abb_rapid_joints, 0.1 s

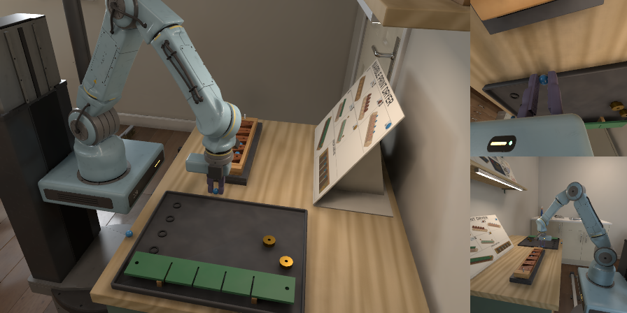R joints 15 26 -8 112 -7 50 49, 484 -168 31, 0 1 -100, 100 1 0, 15. Torso joints 354. Base. Camera 655 -872 575, -16 84 -53, 98 20 2
MoveAbsJ [15.4,25.6,-8.3,112.0,-7.3,50.0,49.1], vmax, fine, tool0;
g_MoveTo 15.1;
Set_torso [353.9];
Set_base [0.0,0.0,0.0];

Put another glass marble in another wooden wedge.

MoveAbsJ [14.5,22.6,-9.0,109.9,-9.8,56.1,48.5], vmax, fine, tool0;
g_MoveTo 13.1;
Set_base [0.0,-0.2,0.0];
